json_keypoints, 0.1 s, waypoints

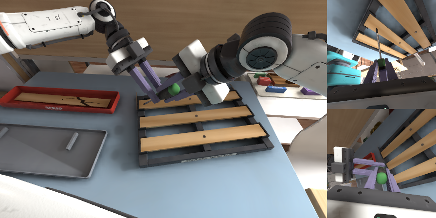R 445 103 217, 24 63 -74, -26 -69 -67, 29. L 453 124 196, -24 -66 -71, 94 -34 0, 27. Base. Head 16 48. Camera 146 22 499, 64 18 -75, 27 -96 0
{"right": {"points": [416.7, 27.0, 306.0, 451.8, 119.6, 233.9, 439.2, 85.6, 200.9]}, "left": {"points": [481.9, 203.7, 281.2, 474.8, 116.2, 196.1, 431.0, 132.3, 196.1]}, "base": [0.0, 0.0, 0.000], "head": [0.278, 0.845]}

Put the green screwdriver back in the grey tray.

{"right": {"points": [417.1, 27.1, 306.3, 455.7, 128.4, 242.5, 435.9, 76.5, 192.2]}, "left": {"points": [480.1, 204.1, 282.3, 461.1, 121.6, 196.7, 442.3, 128.5, 196.5]}, "base": [-0.6, 0.1, 0.000], "head": [0.268, 0.840]}
